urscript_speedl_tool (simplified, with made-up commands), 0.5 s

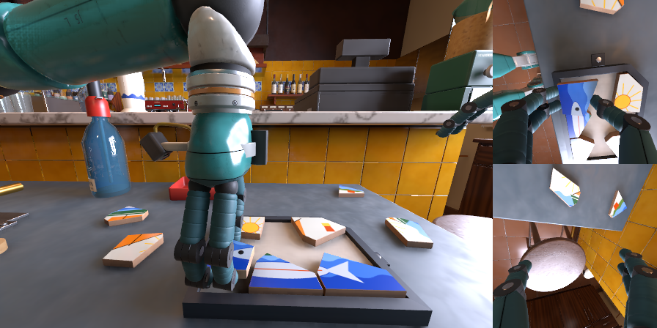R 390 26 241, 16 90 41, -22 -37 90, 126, tips 0 -75 146, 12 74 147, -12 74 147. L -22 133 160, 0 100 1, 19 -1 98, 42, tips 0 31 145, 12 -30 147, -12 -27 146. Base. Camera 185, 0 21 98, 100 0 0

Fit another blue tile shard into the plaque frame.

right: speedl(in_tool([0.000, 0.000, 0.000, 0.00, 0.00, 0.00]), a=5)
right: rq_move(0)
right: set_thumb([0.000, 0.000, 0.000])
right: set_index([0.000, 0.000, 0.000])
right: set_middle([0.000, 0.000, 0.000])
left: speedl(in_tool([0.003, 0.000, 0.022, 0.00, 0.02, 0.00]), a=5)
left: rq_move(200)
left: set_thumb([0.000, 0.000, 0.000])
left: set_index([0.000, 0.000, 0.000])
left: set_middle([0.000, 0.000, 0.000])
set_base([0.000, 0.000, 0.000])
